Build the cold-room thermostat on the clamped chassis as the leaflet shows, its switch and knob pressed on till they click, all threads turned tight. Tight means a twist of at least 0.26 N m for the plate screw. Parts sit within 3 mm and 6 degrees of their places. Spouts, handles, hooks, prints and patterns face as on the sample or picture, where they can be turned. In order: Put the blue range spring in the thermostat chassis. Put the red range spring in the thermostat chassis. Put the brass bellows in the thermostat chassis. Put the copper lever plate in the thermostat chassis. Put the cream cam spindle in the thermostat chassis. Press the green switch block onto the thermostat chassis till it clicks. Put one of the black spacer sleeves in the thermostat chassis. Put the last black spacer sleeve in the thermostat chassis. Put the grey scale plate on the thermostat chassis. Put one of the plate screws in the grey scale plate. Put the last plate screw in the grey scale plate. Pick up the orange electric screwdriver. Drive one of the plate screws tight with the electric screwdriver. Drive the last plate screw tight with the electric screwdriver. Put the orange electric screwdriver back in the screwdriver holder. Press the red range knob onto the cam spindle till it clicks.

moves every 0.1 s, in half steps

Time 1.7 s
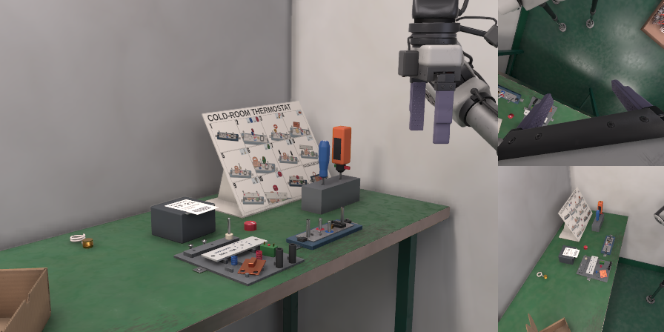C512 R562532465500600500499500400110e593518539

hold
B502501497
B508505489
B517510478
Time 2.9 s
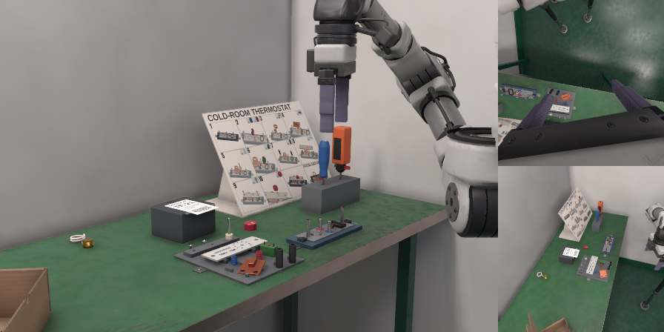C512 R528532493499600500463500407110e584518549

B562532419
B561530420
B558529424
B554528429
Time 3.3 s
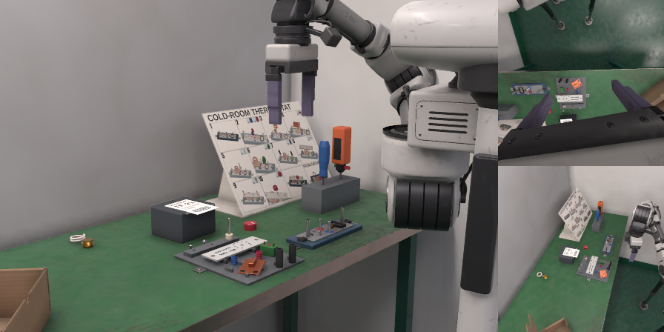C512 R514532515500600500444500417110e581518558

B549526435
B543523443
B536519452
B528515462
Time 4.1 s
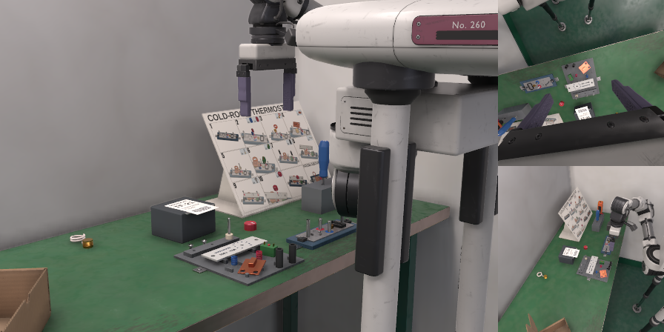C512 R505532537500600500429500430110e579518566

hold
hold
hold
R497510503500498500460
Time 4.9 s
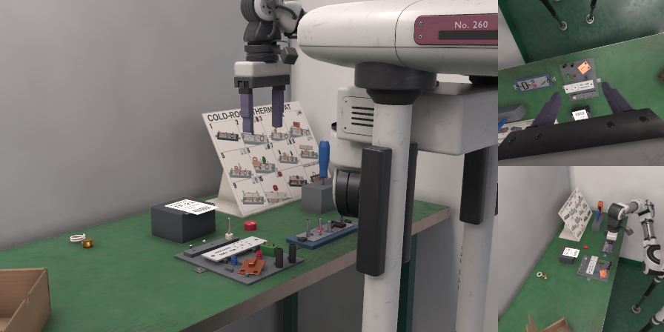C512 R502542539501600500432500426070e581519566

R472592520500486503460e492548525
R470596520498486501460e498534517
R471594518500486500461e504518507
R472594520501486502500e498524510
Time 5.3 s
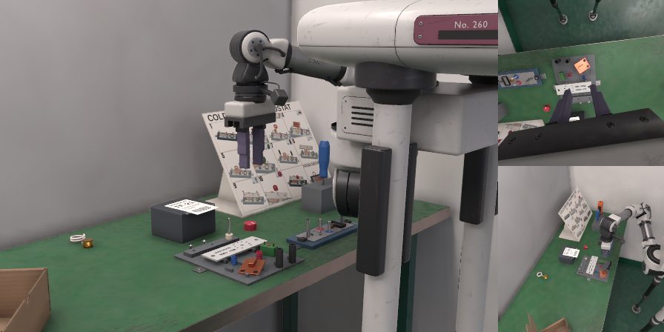C512 R497562543501600500440500420027e580526570

R472594520501488502500e488540520
R471594518500488500500e481544524
R471590518500488500500e479544522
R477578516501488502500e486540517
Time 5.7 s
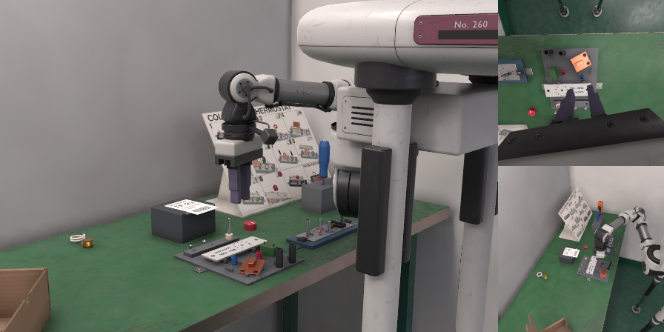C512 R491581547501600500448500415024e577534574

R482562512500490503500e489534512
R488542507
R494526505500498500500
R498512501
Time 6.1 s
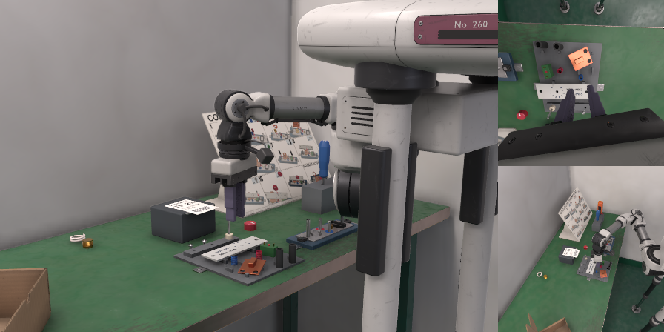C512 R489589549500600500451500413024e575539576

R500504500
hold
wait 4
R498510501
R498522501
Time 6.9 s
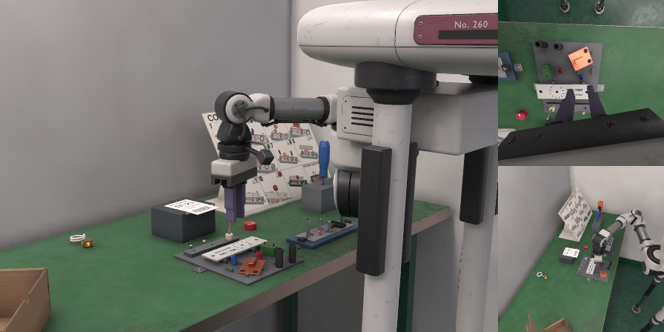C512 R489590549500600500451500413024e575540576

R497544503
R497558503
R496564501
R496558501
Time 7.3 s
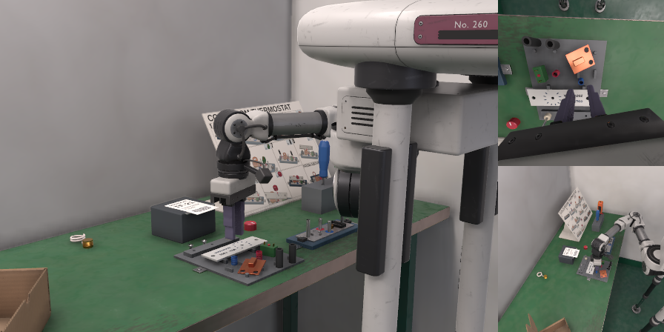C512 R488601549500600500451500413024e575545577

R498544501
R498528501
hold
R500502500
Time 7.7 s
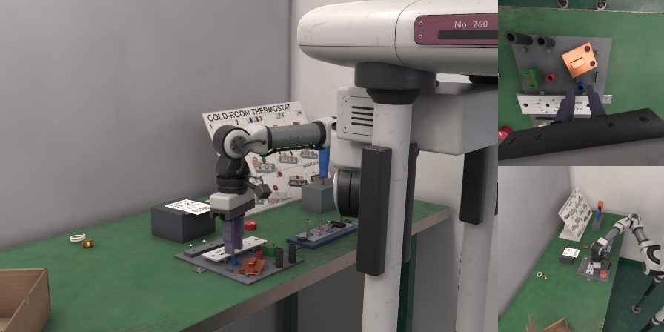C512 R488607549500600500451500413024e574548578

hold
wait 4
R502512499
R502522499
R502526499
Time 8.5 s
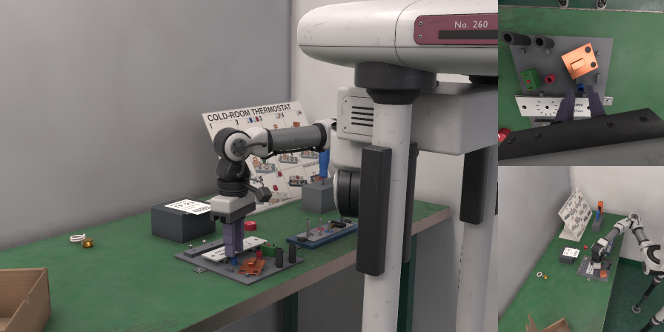C512 R488609549500600500451500413024e574549578

R500522500
R500514500
hold
hold
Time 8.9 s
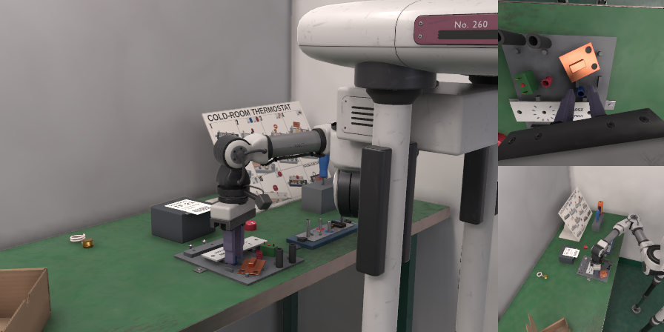C512 R488612549500600500451500413024e574551578

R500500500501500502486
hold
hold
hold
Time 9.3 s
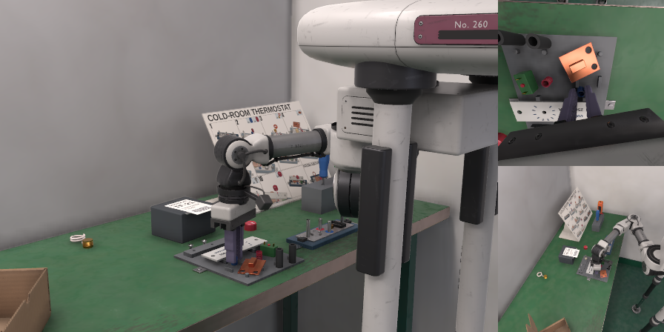C512 R488612549500600501451500413013e575551578

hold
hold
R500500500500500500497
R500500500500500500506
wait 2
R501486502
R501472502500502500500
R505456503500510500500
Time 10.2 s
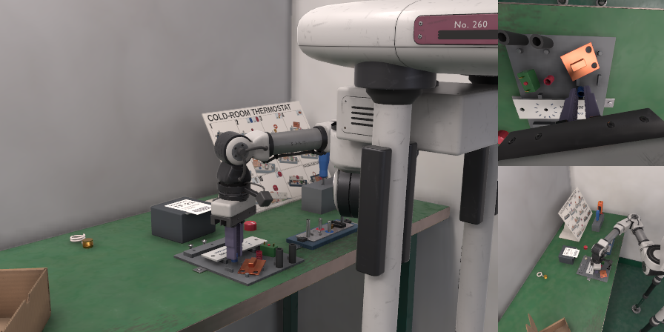C512 R488610550499600501450500413013e575549578

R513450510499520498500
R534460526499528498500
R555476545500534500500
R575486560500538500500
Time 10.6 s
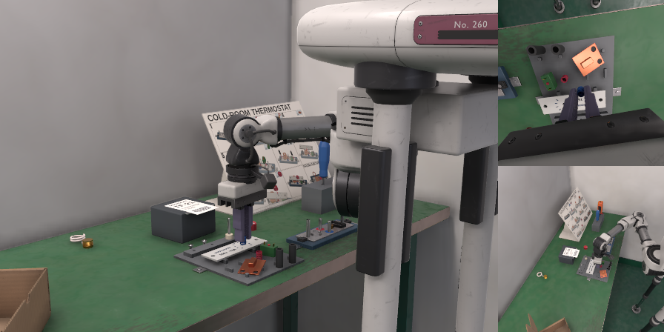C512 R495602555500600500435500424013e584545574

R584488568500542500500
R587490571500544500500
R587490571502544499500
R588488573500544497500
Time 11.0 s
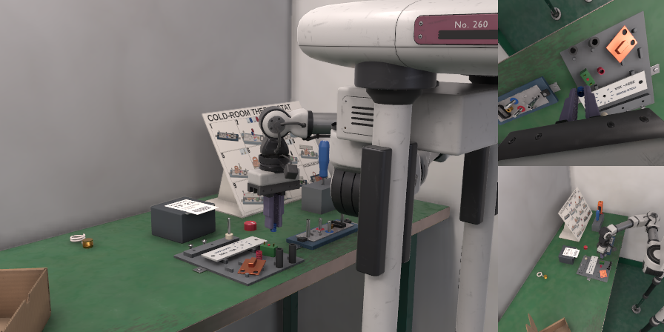C512 R512600569499600500416500446013e603546562

R588488573500544497500
R588488573500544500500
R587490571500542500500
R585490570500542500500
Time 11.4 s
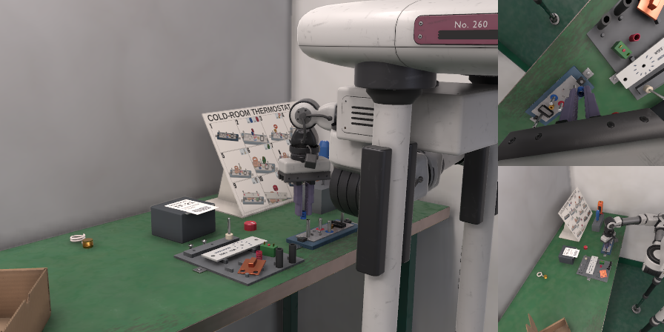C512 R531597584500600500403500475013e615546551

R579492565502540499500
R563506552502530499500
R546520537502520499500
R525528521500510500500
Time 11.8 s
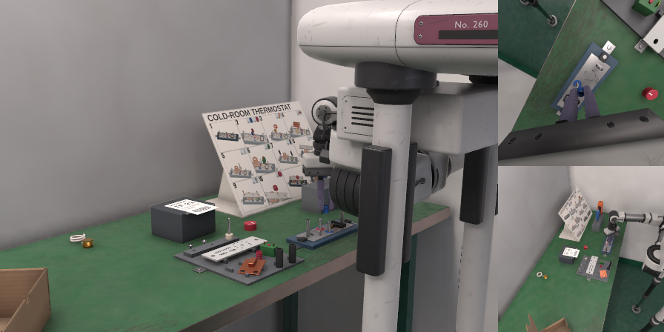C512 R544598595500600500400500497013e620547545

R509526508
R500516500
hold
hold
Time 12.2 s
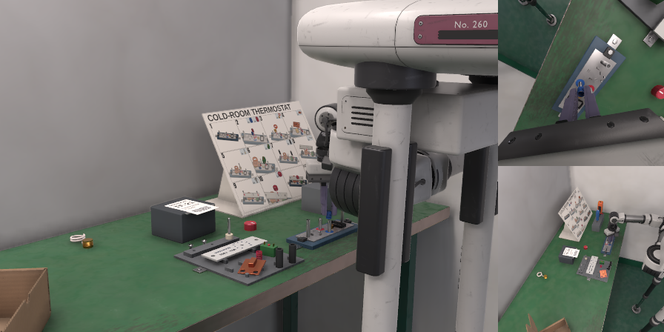C512 R546602596500600500400500499013e620548544

hold
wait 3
R503506503
R505514503
R504518502
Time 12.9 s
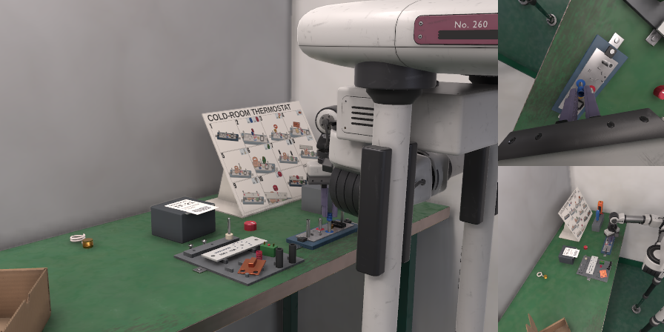C512 R546603596500600500400500499013e621549544

R501520502
R500526500
R500532500
R500528500
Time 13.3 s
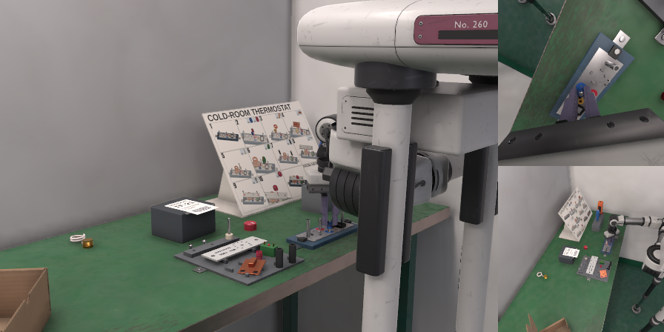C512 R546609596500600500400500499013e621552544

R500518500
R500508500
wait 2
R500502500500500500510
R500502500500500500509
hold
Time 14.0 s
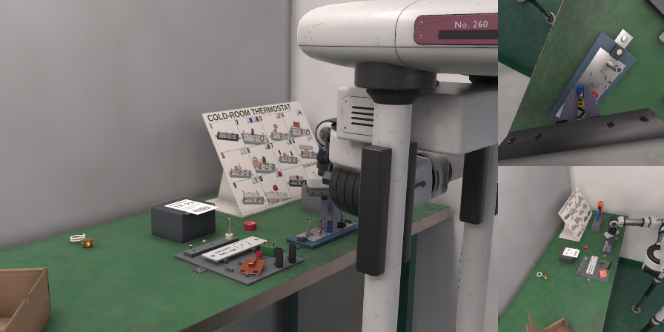C512 R546610596500600500400500498013e621553544

hold
hold
hold
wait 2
R500488500
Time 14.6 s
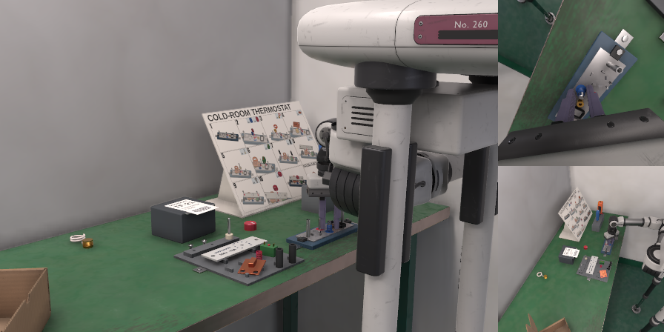C512 R546610596500600500400500498022e621553544

R500472500
R499454498500502500500
R494446492500506500503
R478458479500508500500
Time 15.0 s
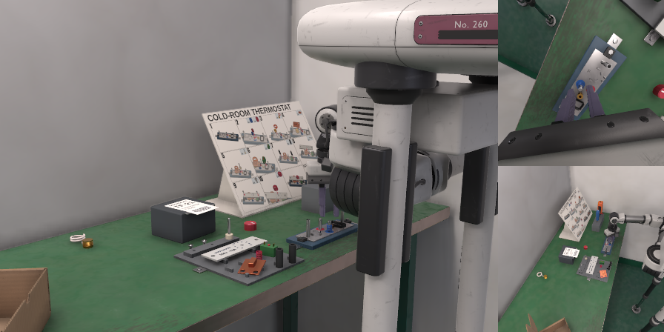C512 R545601595500600501400500501022e621549544

R457478463500508500500
R436496444499510498500
R423500431499512498500
R418504425500514500500
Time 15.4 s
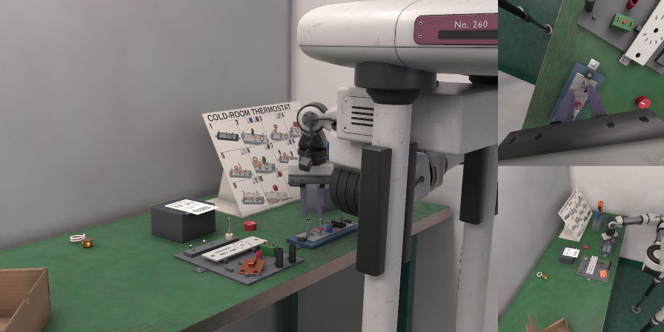C512 R532600583501600500400501509025e617545549

R415504425500514500500
R415504425500514500500
R415504425498514501500
R418504425498512501500
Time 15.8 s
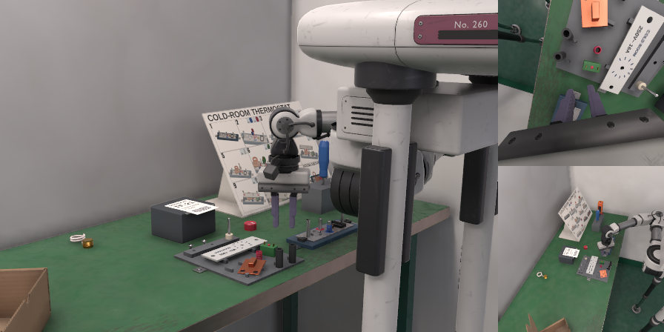C512 R514601568500600500402500519025e606541559

R422506430498512501500
R439516444500510500500
R454528460500508500500
R475530479
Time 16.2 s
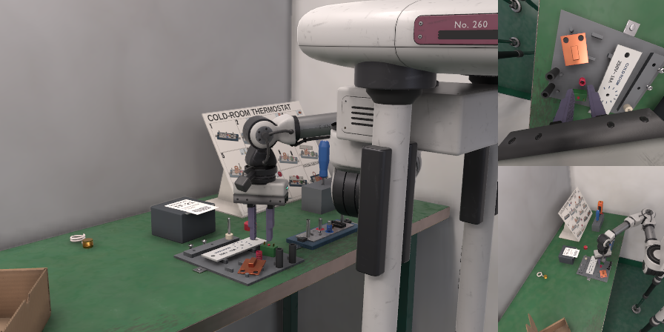C512 R502605557501600501403501525025e593539568

R490526490
R499516498
hold
hold
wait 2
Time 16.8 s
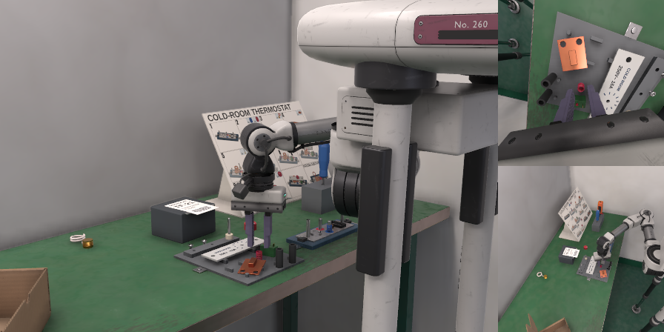C512 R502607557500600500403500525025e591541569

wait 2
R501510502
R501520502
R500526500
R500522500
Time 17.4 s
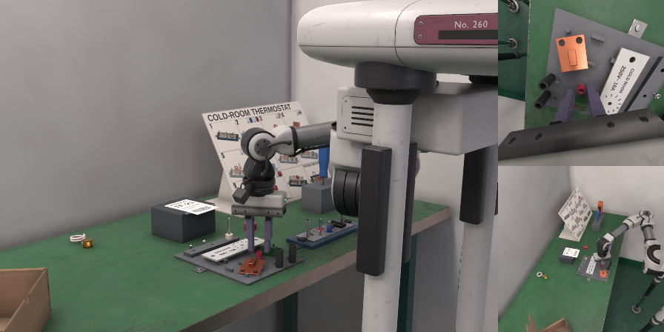C512 R502611557500600500403500525025e591542570

R500514500
R500504500498500501500
hold
R500500500500500500485
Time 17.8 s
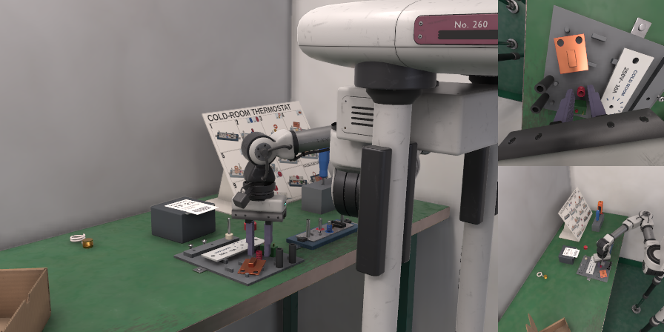C512 R502612557500600500403500525025e591543570

hold
hold
hold
hold
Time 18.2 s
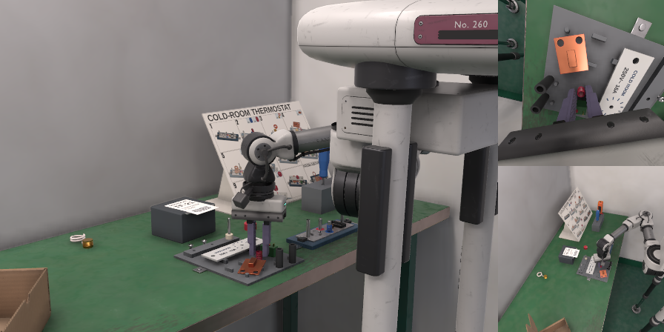C512 R502612557500600500403500525014e591543570

hold
hold
R500500500500500500496
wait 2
R500488500
R501474502500504500500
R505460506500518500500
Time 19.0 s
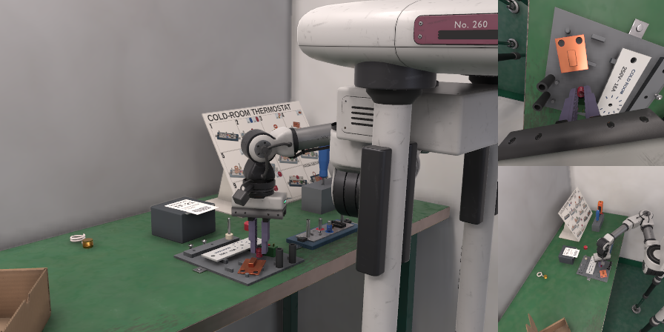C512 R502610557500600500403500526013e591542569

R511458514500534500500
R527466530500546500500
R544478547499554498500
R554484559499558498500
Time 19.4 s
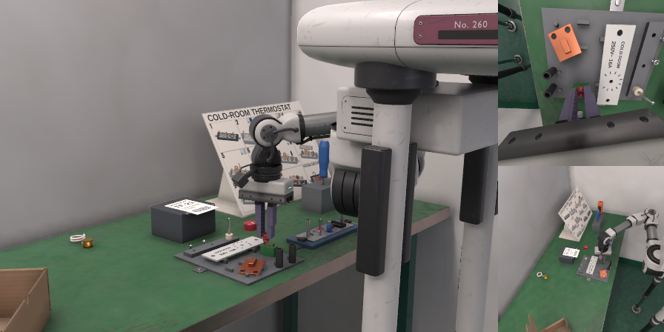C512 R507603563500600500415500553013e598538564

R555486564500560500500
R555486564500562500500
R556486562500562500500
R556486562502560499500
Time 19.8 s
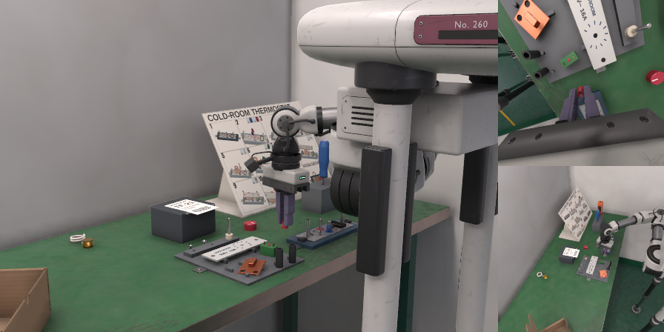C512 R519600576500600499446500584013e607536556

R556486562502560499500
R555488564500562500500
R555490564499562498500
R556492562499562498500
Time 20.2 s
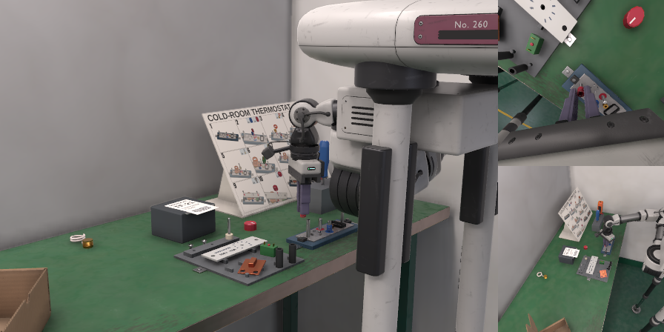C512 R530597589500600499487501599013e612533550

R555496561502558499500
R547508554502548499500
R537518542500536500500
R520524525500520500500
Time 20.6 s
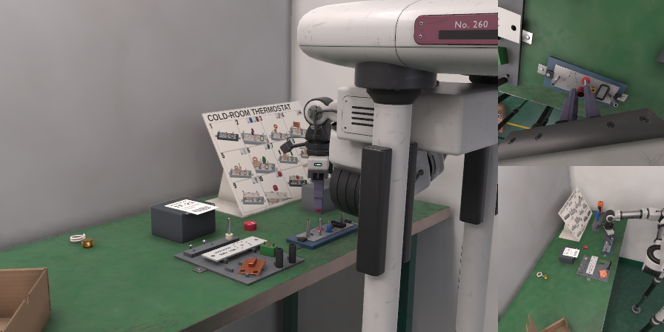C512 R540599600500600499522501598013e614533547

R508524509
hold
hold
R500500500
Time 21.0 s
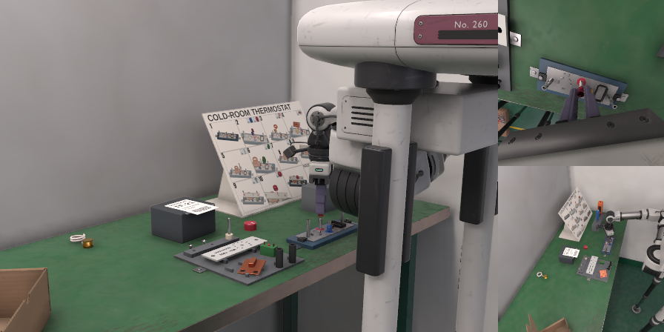C512 R542602601500600500524500597013e615534548

hold
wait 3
R498506501
R498512501
R498518501
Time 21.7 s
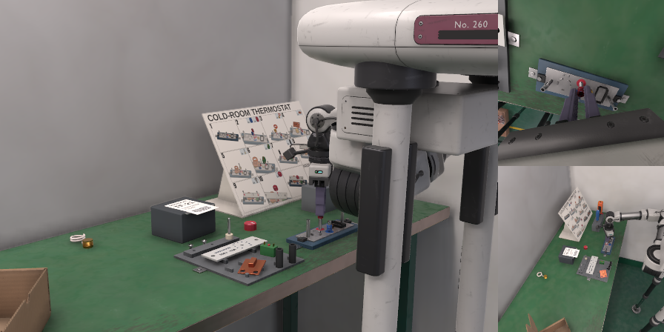C512 R541603601500600500524500597013e614535548

R500522500
R500528500
R500530500
R500526500
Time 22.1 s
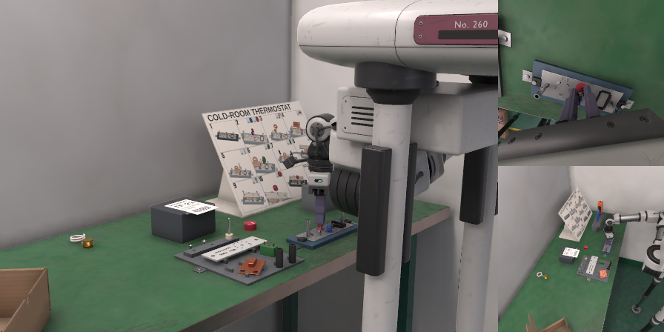C512 R541609601500600500524500597013e614537549

R500516500
R500508500
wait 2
R500504500500500500510
R500504500500500500509
hold
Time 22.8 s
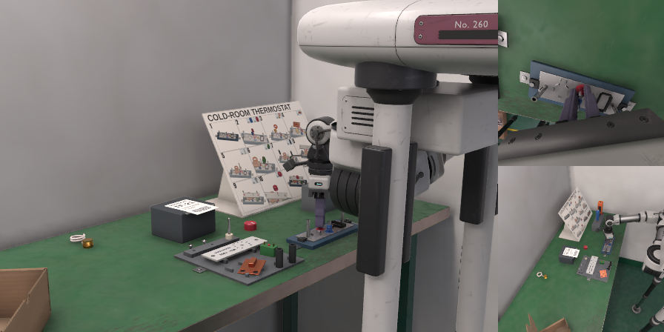C512 R541610601500600500524500597013e615538549

hold
hold
hold
hold
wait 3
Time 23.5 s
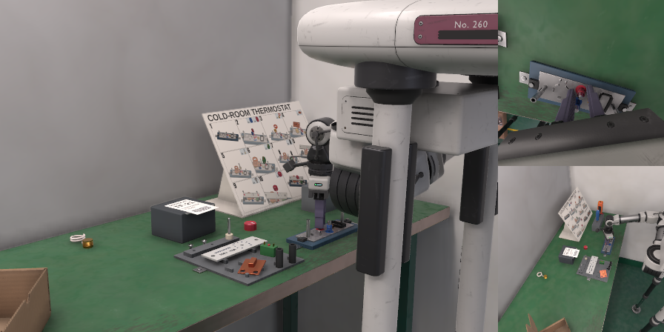C512 R541611601500600500524500597022e615538549

R500486500
R500472500
R494456499
R482450497500498500512
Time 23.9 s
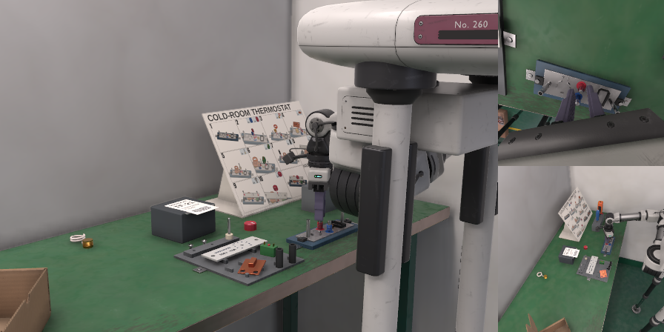C512 R540604601500600500524500597022e614536549

R454460494
R427474490500496500500
R405484488500496500500
R396486487500496500500
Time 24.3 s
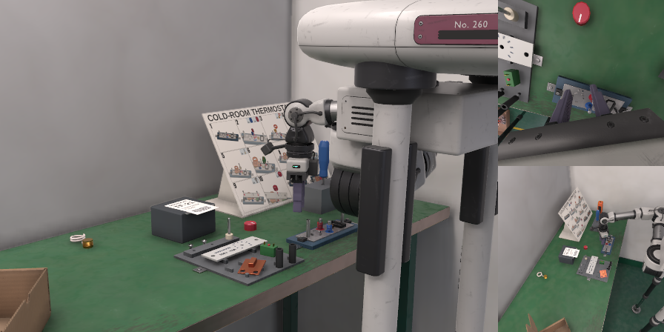C512 R525599599500600500522500598034e607532555

R392486485500496500500
R391486486500496500500e422498556
R391486486500496500500
R391486486500496500500
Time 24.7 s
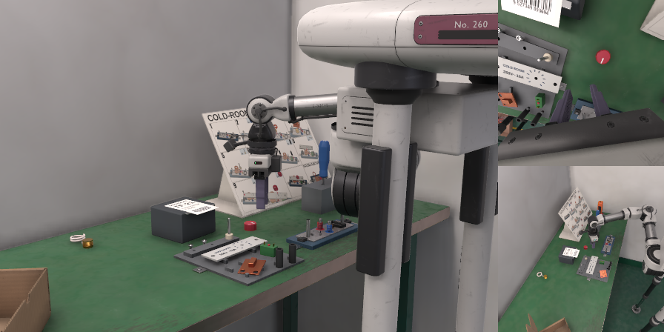C512 R502596596500600500519500598034e590531567

R392488485500496500500
R392490485
R392492485498496501500
R391492486
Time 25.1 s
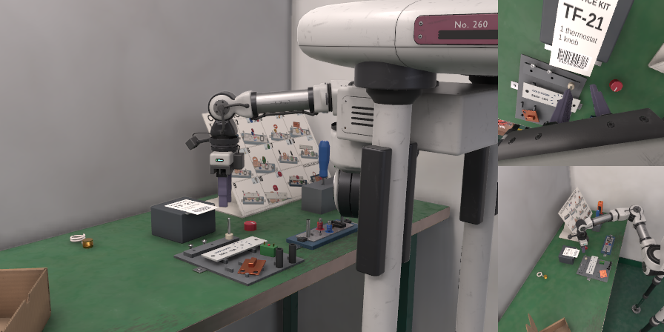C512 R480593593500600499516500599034e571530575

R391496486500496500500
R391500486500496500500
R391502486501496502500
R391502486501496502500
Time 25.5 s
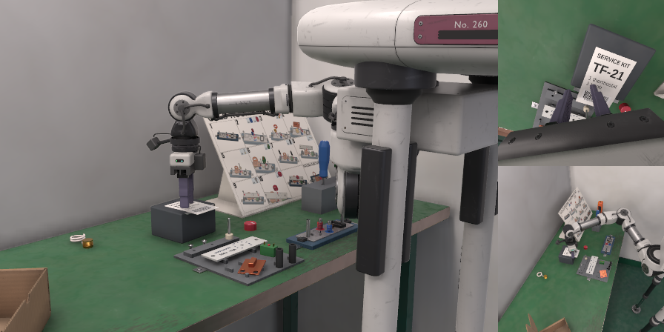C512 R457593590500600500514500599034e549531578

R391504486500496500500
R389508485500496500500
R391516486501496502500
R392520485501496502500
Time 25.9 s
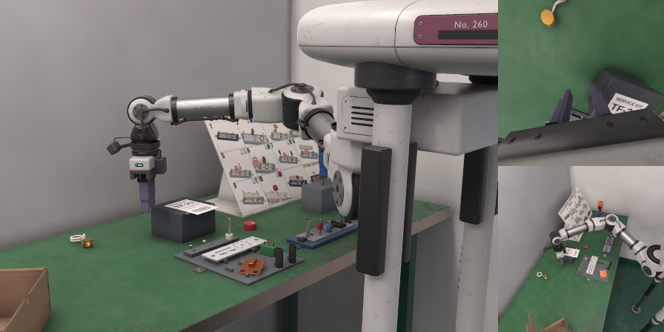C512 R434595587500600500511500599034e527534577

R393524486500496500500
R393526486500496500500
R395526488501496502500
R399528487501496502500
